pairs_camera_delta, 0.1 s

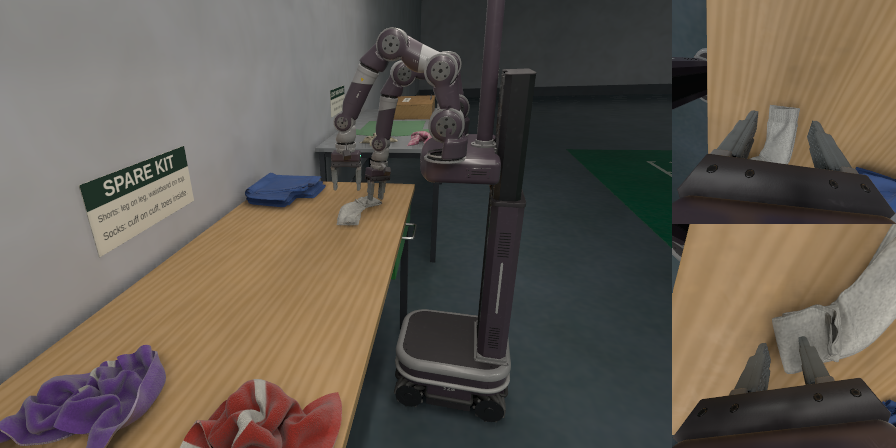R 165 -115 1782, -6 93 35, -88 11 -46, 41. L 38 -131 1479, 4 92 38, -98 -3 17, 70. Base. Camera 1401, -5 -92 -38

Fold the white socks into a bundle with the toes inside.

R: position x=+0 y=+2 z=+1
